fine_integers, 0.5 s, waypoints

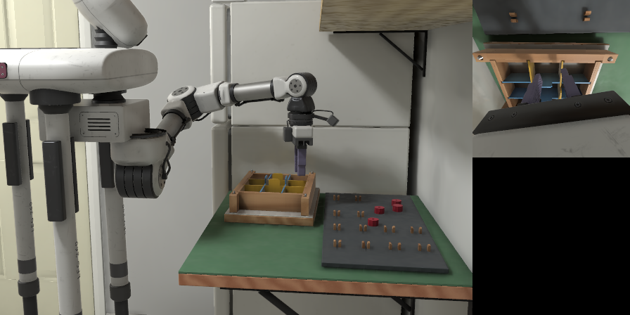R 613 212 994, 0 0 -100, 19 -98 0, 38. Base. Camera 654 -1289 1303, -14 97 -18, 99 14 -1
61302,21170,99420,-31243,-2928,70,3845,0,0,0

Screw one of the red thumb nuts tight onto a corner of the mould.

71879,12269,96606,-29248,-11378,35,3845,-2,3,2
